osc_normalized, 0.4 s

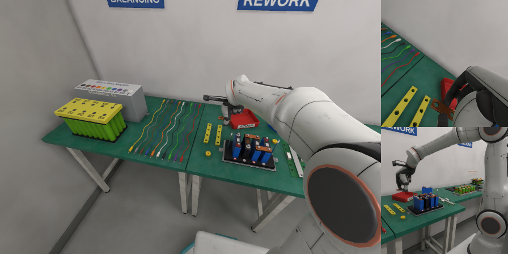R 647 130 132, 6 -1 -100, 100 -3 6, 7, tips 25 45 154, 26 84 157, 9 64 89, -14 61 80, -31 59 73. Base. Camera 23 175 626, 72 16 -67, 22 -98 0

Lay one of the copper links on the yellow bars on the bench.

[0.296, 0.238, -0.417, 0.008, 0.001, -0.016, 1.00, 0.000, 0.000, 0.000, 0.000, 0.000, 0.000, 0.000, 0.000, 0.000, 0.000, 0.000, 0.000, 0.000, 0.000, 0.000, 0.000, 0.000, 0.000]
